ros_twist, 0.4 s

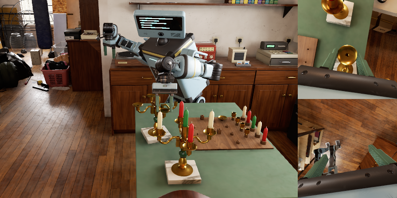R 320 -388 234, 0 0 -100, 0 -100 0, 110. L 601 555 195, 27 33 -91, 79 -61 1, 49. Base. Camera 1362 1376 702, -58 -72 -38, -78 63 1

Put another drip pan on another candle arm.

right_twist: {linear: {x: 0.000, y: 0.000, z: 0.000}, angular: {x: 0.00, y: 0.00, z: 0.00}}
right_gripper: {position: 0.110}
left_twist: {linear: {x: 0.000, y: 0.000, z: 0.000}, angular: {x: 0.00, y: 0.00, z: 0.00}}
left_gripper: {position: 0.066}
cmd_vel: {linear: {x: 0.000, y: 0.000}, angular: {z: 0.000}}
